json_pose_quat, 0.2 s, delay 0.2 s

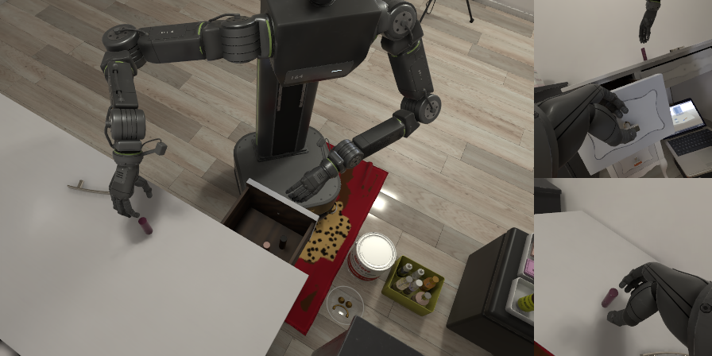R 378 -525 301, 16 19 -97, 76 -65 0, 44, tips 13 11 105, 18 68 106, 3 68 106, -10 68 102, -24 70 92. L 332 -111 114, -7 -63 -77, -61 64 -47, 28, tips 13 -19 104, 18 -60 105, 3 -60 105, -10 -60 102, -23 -62 92. Camera 828 -358 1131, -47 15 -87, 24 97 4
{"right": {"position": [0.378, -0.525, 0.301], "rotation": [0.054, -0.902, -0.414, -0.113], "gripper": 0.044, "thumb": [0.013, 0.011, 0.105], "index": [0.018, 0.068, 0.106], "middle": [0.003, 0.068, 0.106], "ring": [-0.010, 0.068, 0.102], "little": [-0.024, 0.070, 0.092]}, "left": {"position": [0.332, -0.111, 0.114], "rotation": [0.139, 0.294, -0.894, 0.308], "gripper": 0.028, "thumb": [0.013, -0.019, 0.104], "index": [0.018, -0.060, 0.105], "middle": [0.003, -0.060, 0.105], "ring": [-0.010, -0.060, 0.102], "little": [-0.023, -0.062, 0.092]}}

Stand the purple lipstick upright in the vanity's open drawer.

{"right": {"position": [0.381, -0.530, 0.298], "rotation": [0.052, -0.902, -0.413, -0.112], "gripper": 0.040, "thumb": [0.013, 0.015, 0.105], "index": [0.018, 0.067, 0.106], "middle": [0.003, 0.067, 0.106], "ring": [-0.010, 0.065, 0.102], "little": [-0.024, 0.067, 0.092]}, "left": {"middle": [0.003, -0.059, 0.105]}}
